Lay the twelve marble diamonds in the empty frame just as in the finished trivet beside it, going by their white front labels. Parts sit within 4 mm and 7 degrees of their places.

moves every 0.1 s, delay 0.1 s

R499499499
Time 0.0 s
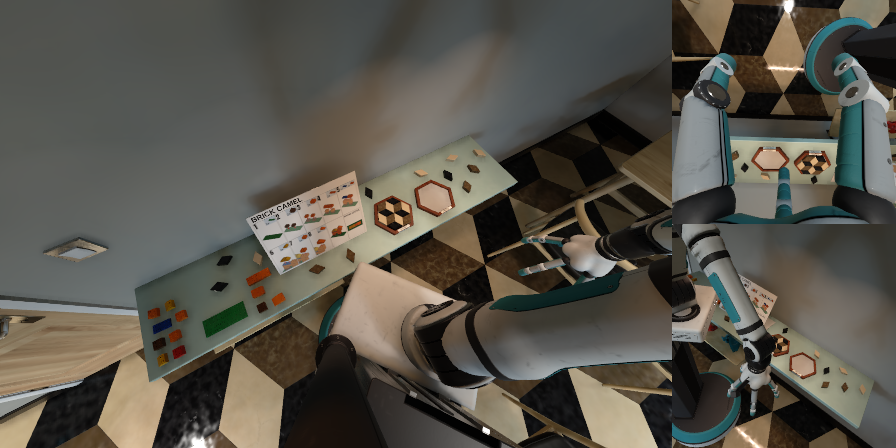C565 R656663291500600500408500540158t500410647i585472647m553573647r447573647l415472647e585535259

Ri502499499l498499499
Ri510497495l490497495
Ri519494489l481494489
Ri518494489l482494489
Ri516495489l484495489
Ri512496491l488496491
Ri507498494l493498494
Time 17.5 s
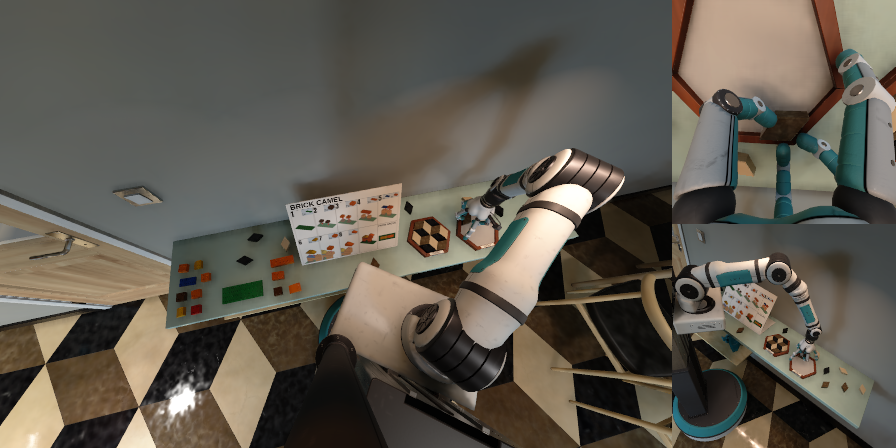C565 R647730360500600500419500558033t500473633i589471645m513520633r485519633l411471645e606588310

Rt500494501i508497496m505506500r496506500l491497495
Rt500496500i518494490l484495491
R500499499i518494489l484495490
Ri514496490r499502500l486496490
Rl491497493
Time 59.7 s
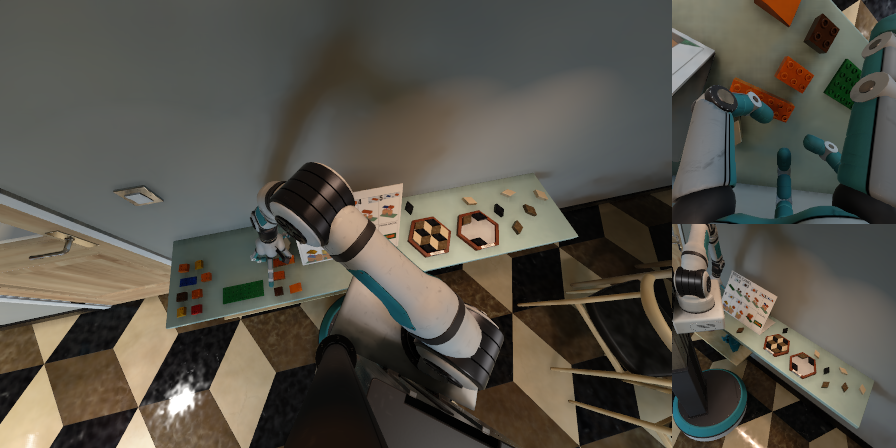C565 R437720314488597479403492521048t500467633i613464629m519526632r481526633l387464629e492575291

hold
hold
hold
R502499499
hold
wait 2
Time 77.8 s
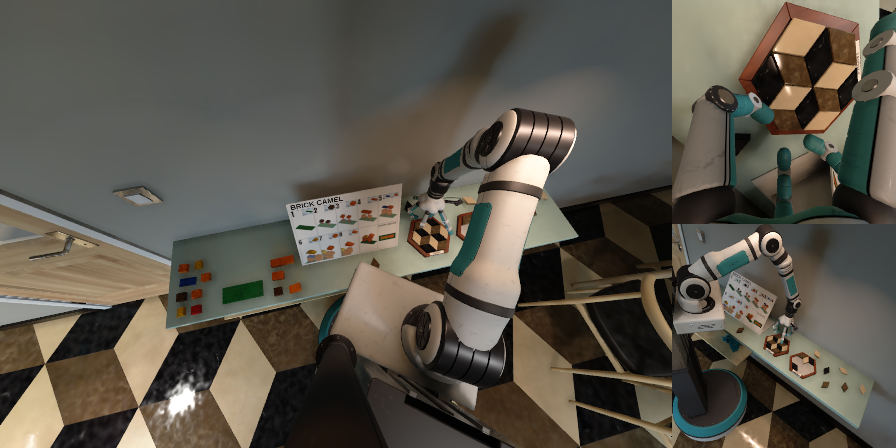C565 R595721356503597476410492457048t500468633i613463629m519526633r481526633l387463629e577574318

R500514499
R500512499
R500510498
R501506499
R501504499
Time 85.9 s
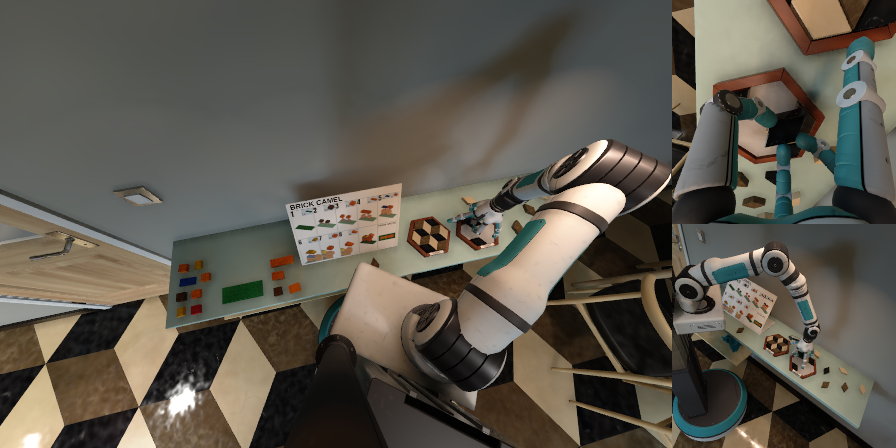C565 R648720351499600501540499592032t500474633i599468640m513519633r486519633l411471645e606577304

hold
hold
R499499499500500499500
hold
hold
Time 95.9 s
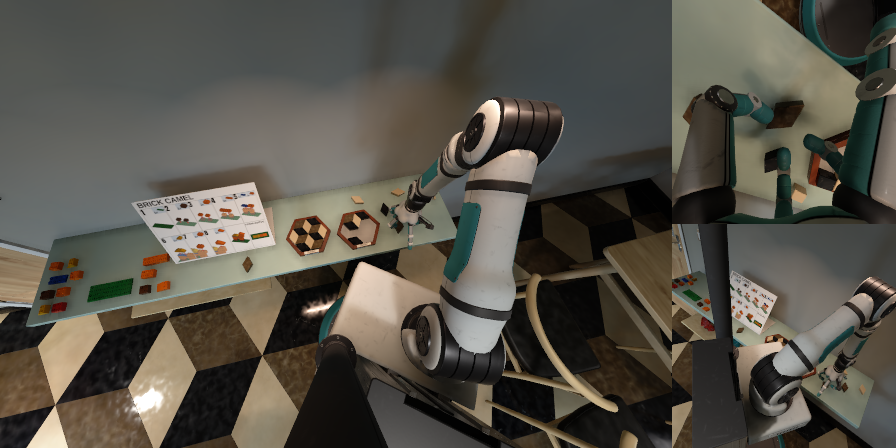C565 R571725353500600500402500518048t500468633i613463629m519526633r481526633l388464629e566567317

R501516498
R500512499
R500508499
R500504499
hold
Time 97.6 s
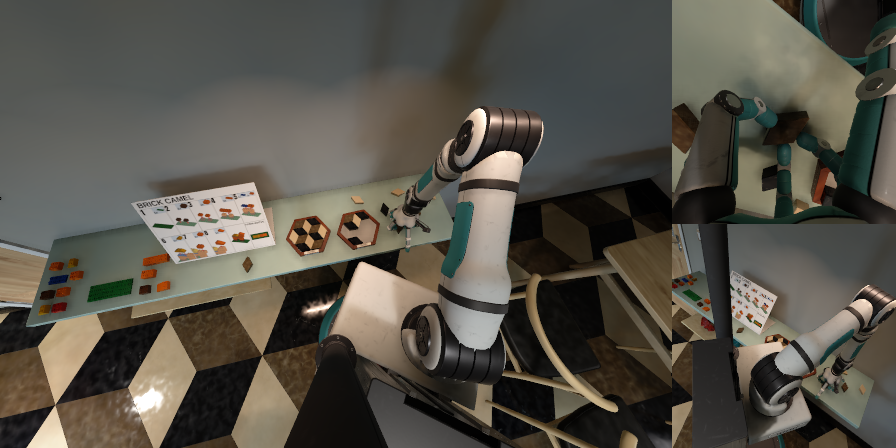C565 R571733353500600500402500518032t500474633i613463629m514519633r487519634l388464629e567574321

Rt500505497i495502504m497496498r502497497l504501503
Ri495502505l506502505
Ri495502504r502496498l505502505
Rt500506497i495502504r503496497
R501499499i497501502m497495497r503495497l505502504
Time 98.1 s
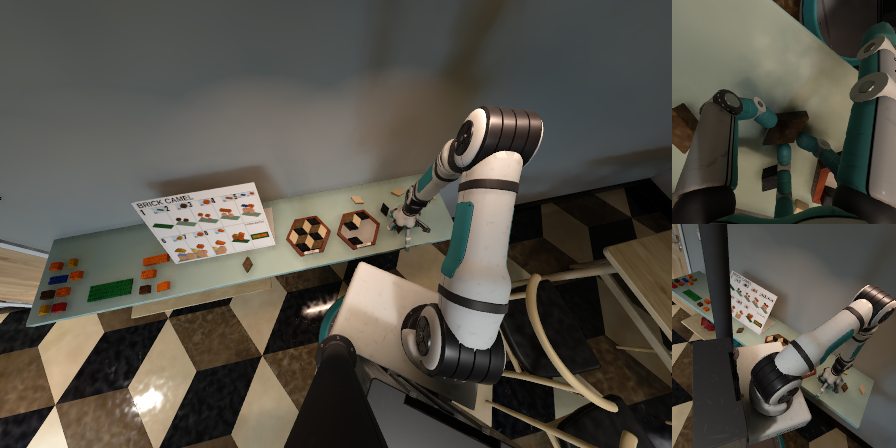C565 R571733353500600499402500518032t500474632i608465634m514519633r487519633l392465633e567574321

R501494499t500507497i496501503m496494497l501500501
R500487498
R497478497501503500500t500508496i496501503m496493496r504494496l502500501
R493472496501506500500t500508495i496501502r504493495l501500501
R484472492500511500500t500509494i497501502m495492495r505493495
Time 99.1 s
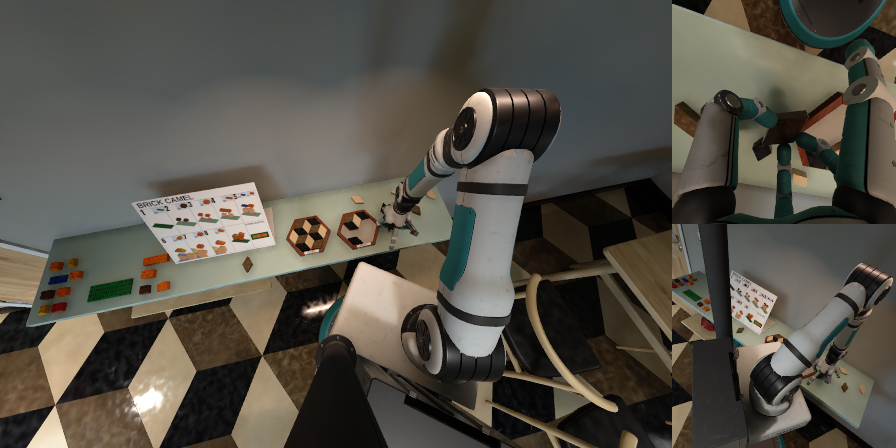C565 R557718348500600500411500545032t500474633i597468641m513519633r487519633l398467638e556560312

R465501484500517501500i496501502m494490492r506491493l506502504
R468502486500517501500t500513491m493489492r507490492l506502504
R474503488500513500500l506502504
R481503491500509500500i497501501
R489502495500505501500
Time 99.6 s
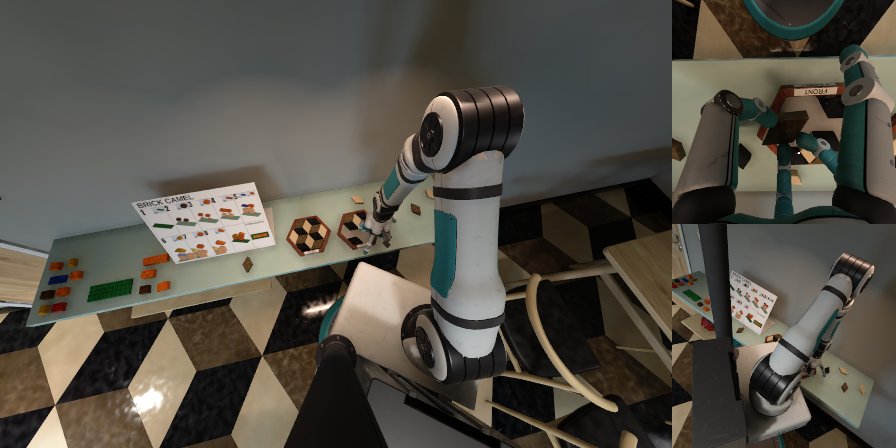C565 R539719340500600500428500570031t500474633i593470643m513519633r487519633l404469642e544559311

hold
hold
Ri499501501
hold
R501503499500500500500
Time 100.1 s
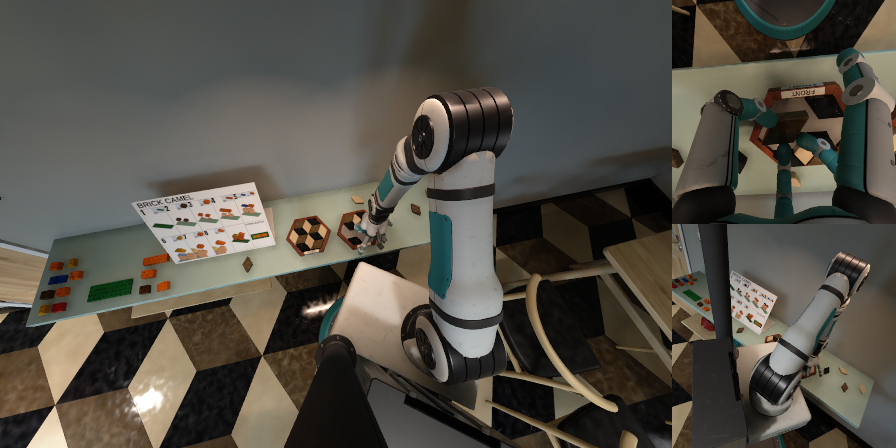C565 R536720339500600500431500573031t500474633i590471644m513519633r487519633l407470644e542559311

R501508499500501500500
R501512499
R501513499
R501512498
R500510499
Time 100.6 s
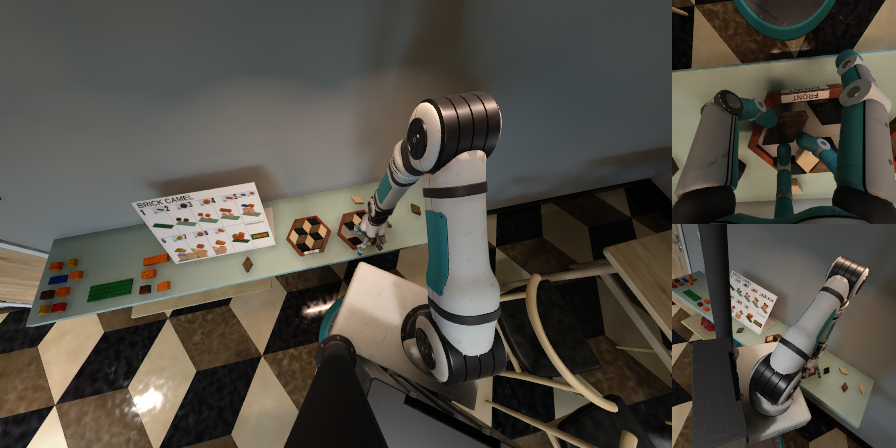C565 R536724340500600500432500573031t500474633i589471645m513519633r487519633l407470644e541564314

R500508499
R500506499
R502503498
R502501497t500510493m495491494r505492494
R502500497t500504498m498497498r502497498
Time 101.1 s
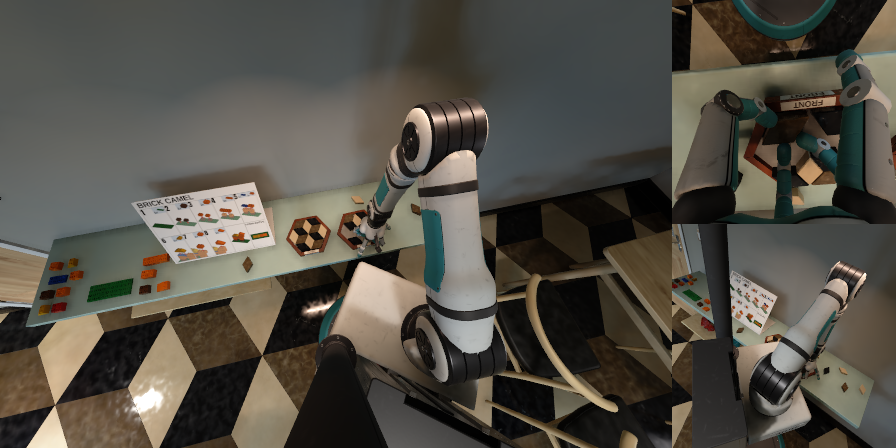C565 R536730339500600500432500573031t500474633i589471645m513519633r487519633l407470644e541567317

R501501498t500499500m500501500r500501500
hold
Rt500498500m501501500r499501500
Rt500498500i503499499m502502500r498502500l498499499
Rt500495500i513496493m504505500r496505500l489497493
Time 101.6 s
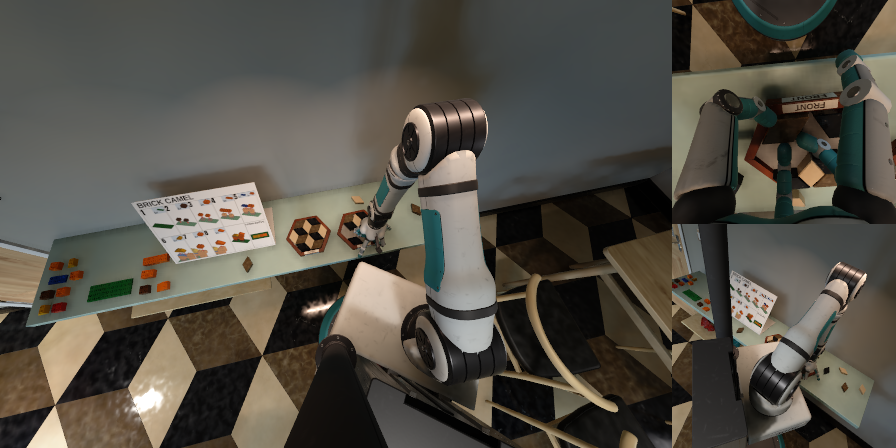C565 R537730339500600500432500573034t500473633i589471645m514519633r486519633l407470644e541568317

Rt500494501i513496492m505507500r495506500l489497493
Rt500496500i513496492r496505500l490497493
R501498499t500499499i511496492m502503499l492497493
R501493499i510496492l493498494
R501487499500501500500i505498495l493498493
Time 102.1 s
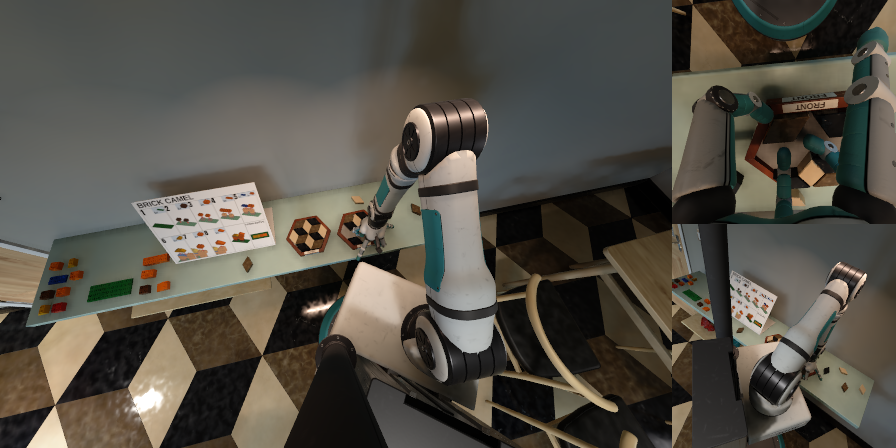C565 R537730339500600500432500573047t500468633i607465634m519526633r482526633l394466635e541568317

R506481502500507499500i504499496
R512478506500514499500i503499497l496499497
R520481511500522500500l498499499
R526486515500527500500
R531490519500529500500
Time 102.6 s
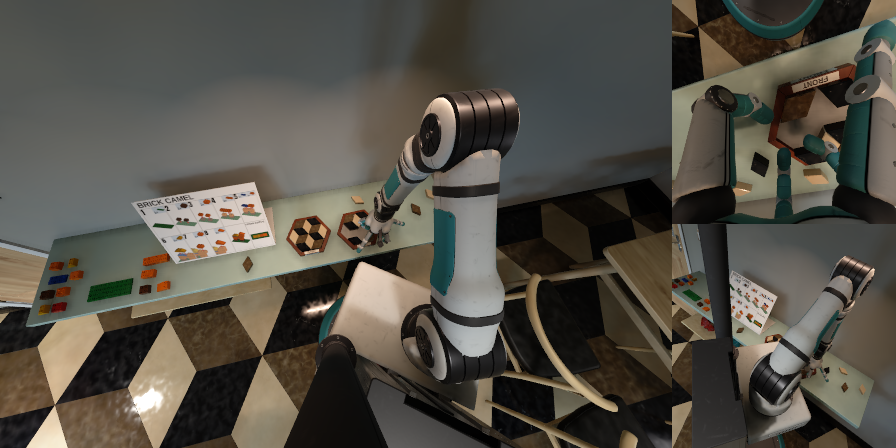C565 R543721343500600500452500588047t500468632i610464632m519526632r481526633l387463629e545561313

R534492521500530500500i504499496
R537495521500530500500
R537497522501530500500
R537498522501530500500i503499497
R537499522500530499500
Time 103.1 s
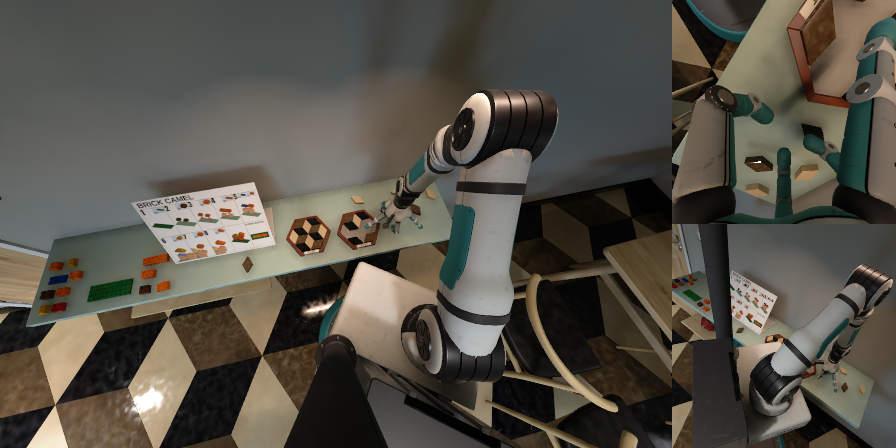C565 R559718353500600500501500600047t500468632i611464631m519526632r481526633l387463629e558561314

R538500522500529499500
R537501522501529500500
R536502521501530500500
R534503520500530499500
R530504518500529499500
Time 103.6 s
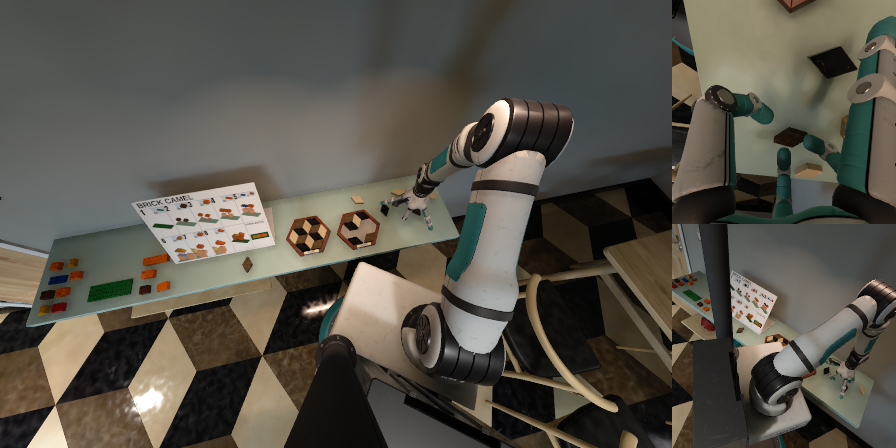C565 R581719367500600500558500581047t500468632i612464630m519526632r481526633l387463630e569567316

R527505516501528500500
R523504513501523500500
R518503509500517500500
R510501505500509500500
hold
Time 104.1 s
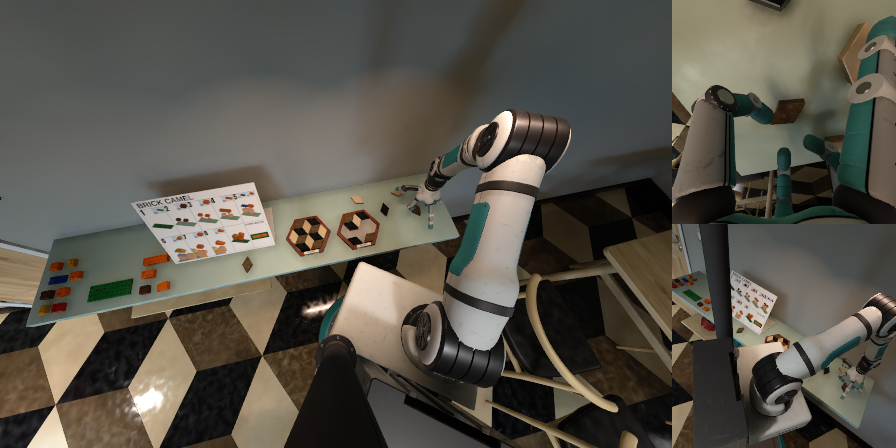C565 R593721374500600499587500550047t500468632i612464630m519526632r481526633l388463630e576574319

hold
hold
R501499499
R501500499
R500506500501499500500
R500513501
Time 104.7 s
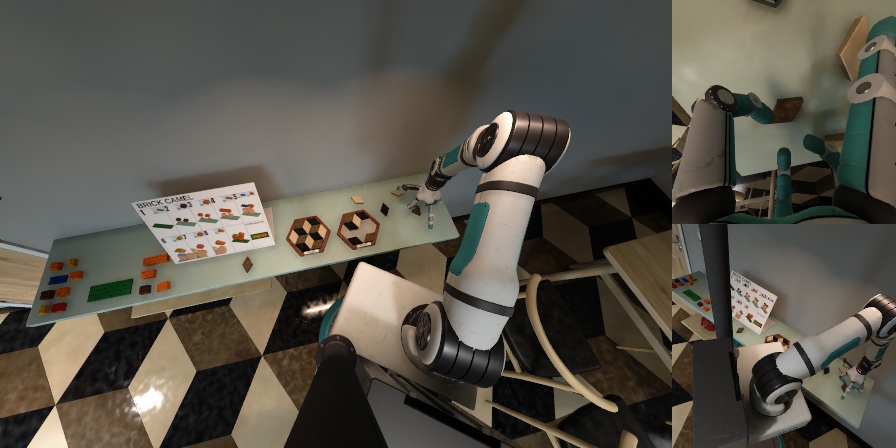C565 R593722375500600500587500550047t500468632i612464630m519526632r481526633l388463630e577575319

R500518500
R500519499
R500517498
R501512499
R501508499
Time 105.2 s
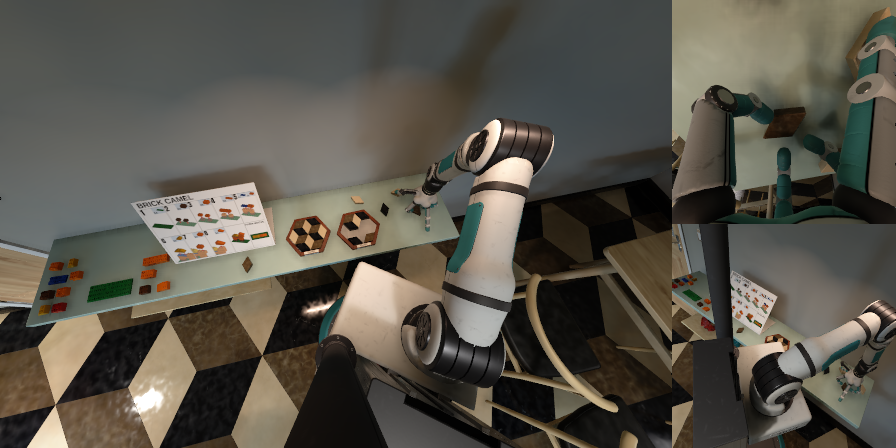C565 R593731375500600500586500550047t500468632i612464630m519526632r481526633l388463630e577582322

R501504499
hold
Ri501499499
Ri502499498
Rt500503500i501500499m498497500r502498499
Rt500504500m497496500r503496499
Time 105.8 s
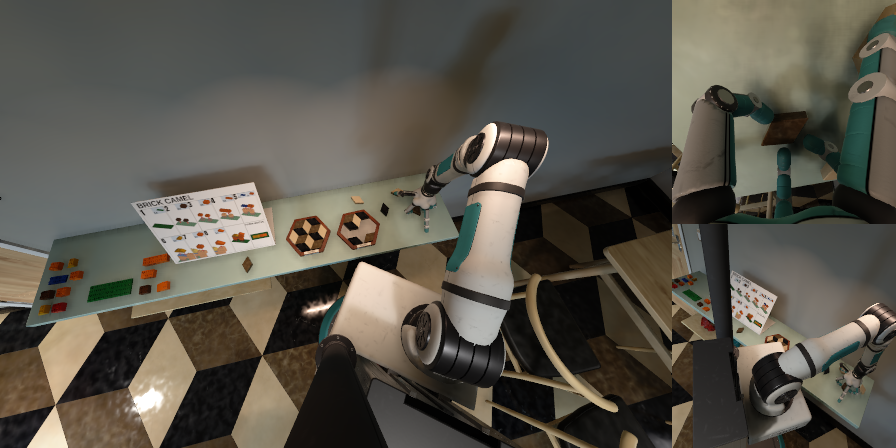C565 R593733375500600500586500550047t500468632i612463630m519526632r481526633l388463630e578584323

Rr503496500
Rm497496500r503496500
Rt500502500m497496500r503496500
Rt500505500m497496500r503496500
Rt500505500m497496500r503496500
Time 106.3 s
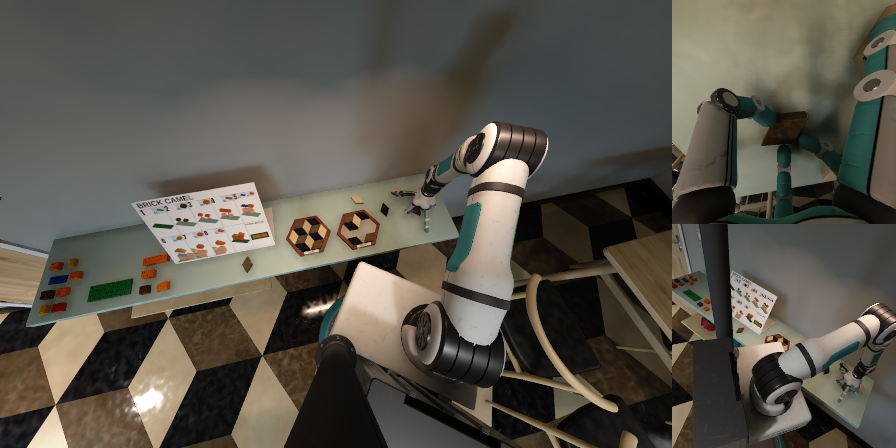C565 R593733375500600500586500550038t500472632i613464629m515521633r485522633l388463630e578584323

Rt500502500m497496500r501498500
R500500499t500502498m499498498r501498498
Rt500504497i497501503m498497497r502496497l501501501
Ri496501504r502497497l503501502
Rt500503498l503501503
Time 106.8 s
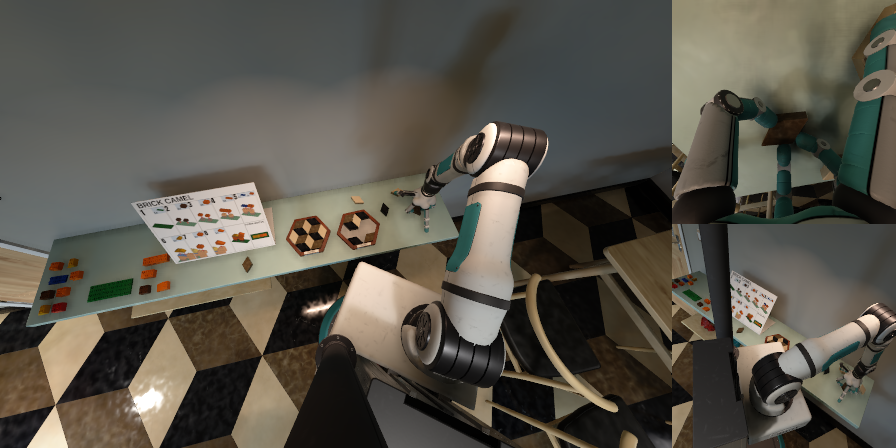C565 R593733375500600500586500550032t500474633i612464630m513519633r486520633l388464630e578584323

Rl504501503
Rl505501504
Rt500504498i498501502r503496498l503501503
R500496498t500505498i497501502l504501503
R500490498t500505497i497501503m497496497r503495497
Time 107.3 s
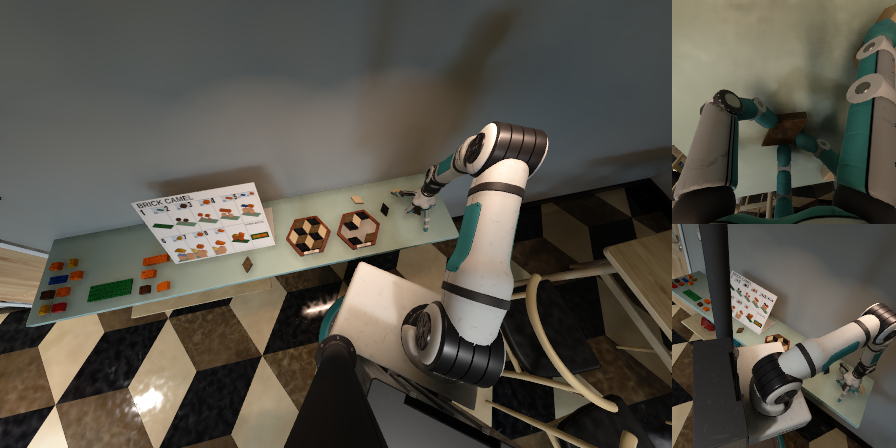C565 R593733375500600501586500551032t500474632i610464632m513519632r486520633l394465635e578584323

R498481498500502499500
R492473497500508500500t500507496i496502503m496495497r504494496l503501502
R481472493500516500500i497501503l503501502
R469476488500524500500t500508495i497501502m496494496r505493495l504501503
R457482485500529500500i496501503l504501503
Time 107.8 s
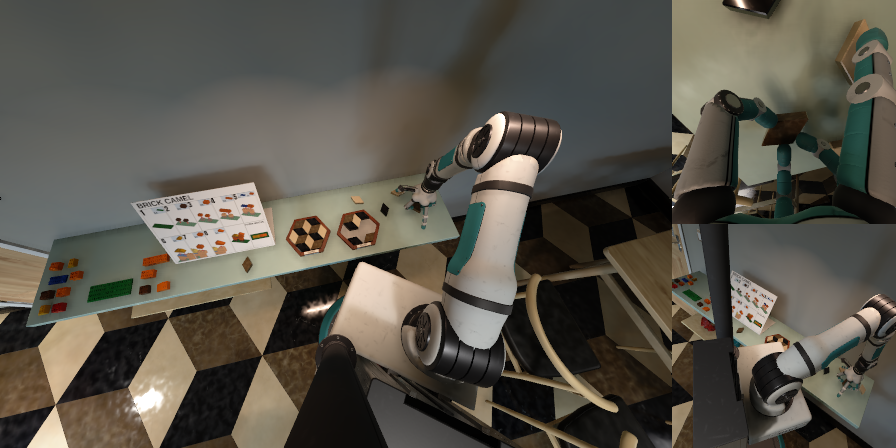C565 R590725374500600501590499543032t500475633i605466636m513519633r486520633l397467637e574575320

R450488483500531500500t500509495i497501502m495493495r505492495l504501502
R446494482500531501500t500509494i496501503r505492494l502501501
R445497481500531501500t500510494i497501502m494493494r506491494l502501501
R446499481500532501500i497501502m494492494l503501502
R446500481500532501500t500511493r506490493l504501502
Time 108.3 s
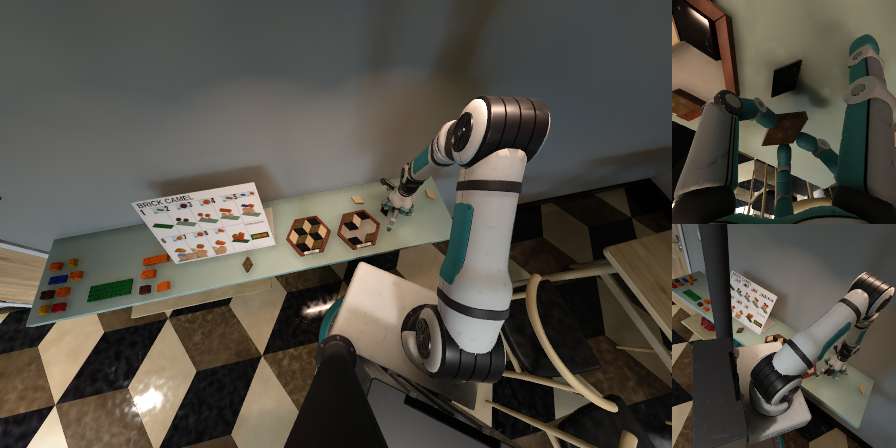C565 R565718367501600501600499491032t500475633i601467639m513518633r486520633l403468641e559566317

R450501483500531500500i497501502m493491493l504502502
R455503484500530500500t500512492i497501502r507490493l504501502
R464503487500526501500
R473502490500519501500i498501501r507489492l503501502
R484501493500512501500
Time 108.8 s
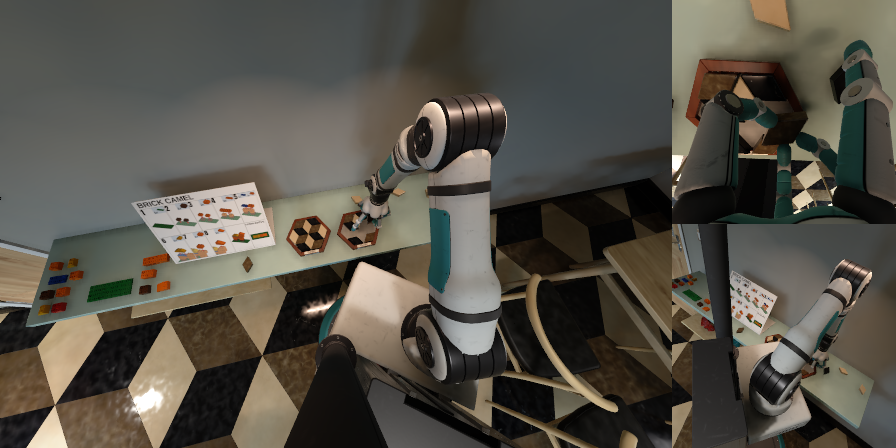C565 R537720358501600500576499436032t500475633i596469642m513518633r486519633l408470644e544564315

R494500496i498501501l502501501
Ri497501501
R501499499
Ri497501501
R500501499500501500500i497501502
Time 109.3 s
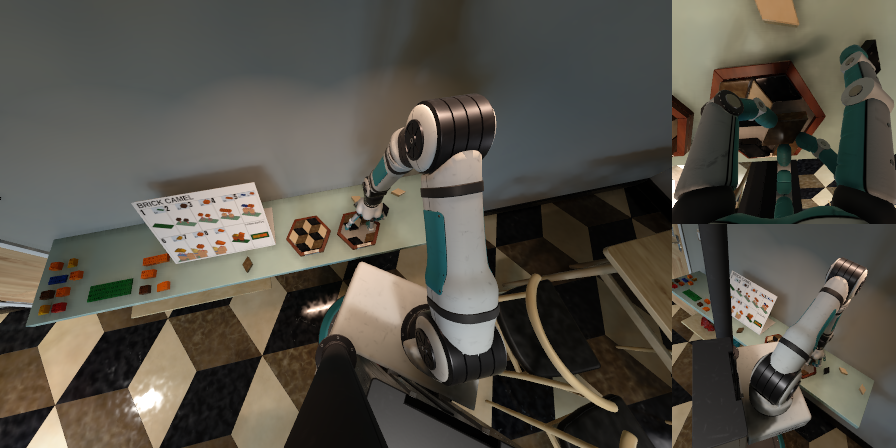C565 R533720356500600500569500428032t500475633i592470644m513518633r486519633l411471645e541564315

R500506500500502500500
R500510500500502500500
R501511500
R501511499
R501511499
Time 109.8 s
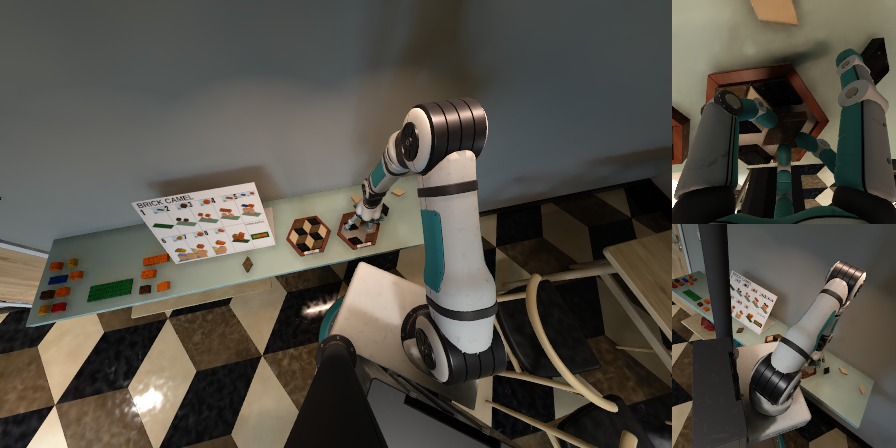C565 R533724356500600500567500426032t500475633i590471645m513518633r486519633l411471645e540568317

R500509499
R500507499i501500499
R500504500
R499501500
R498499500t500507496i500499500m496495496r504494496
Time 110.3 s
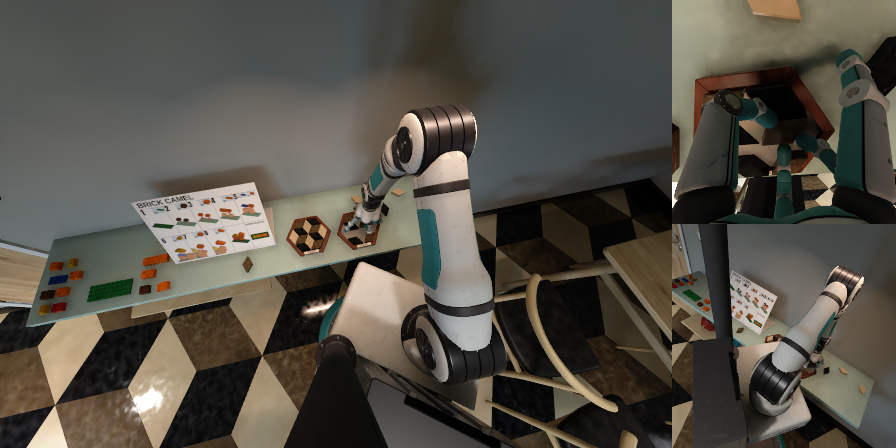C565 R533729357500600500567500426032t500475633i590471645m513518633r486519633l411471645e540572319

R499499500t500499500i499500501m500499500r500499500
Rm500501500r500501500
Rt500499500m501501500r499501500
Rt500498500m501502500r499502500
Rt500496500i511497494m503505500r497504500l489497494
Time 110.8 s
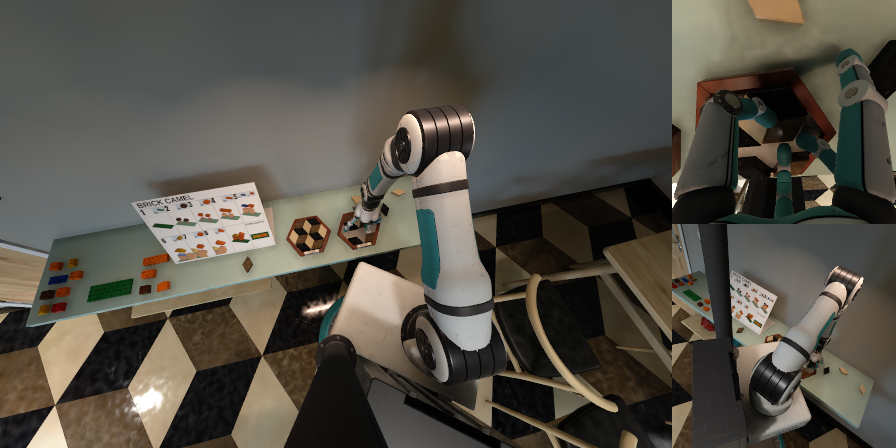C565 R532729357500600500567500426033t500474633i589471646m513519633r486520633l411471645e540572320

Rt500494501i516495490m505507500r495506500l485495491
Rt500496500l482494488
Ri510497493
Ri509497492l491497492
Ri508497493l494498495
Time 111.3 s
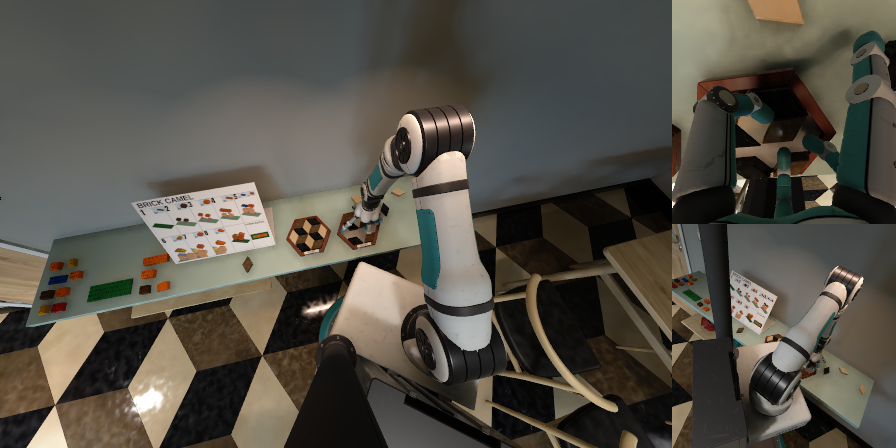C565 R532729357500600500567500426047t500468633i605466636m518526633r481526633l394465635e540572320

Ri504499496
hold
Ri504499496
Ri504499496
R500496498i504498496
R500491498
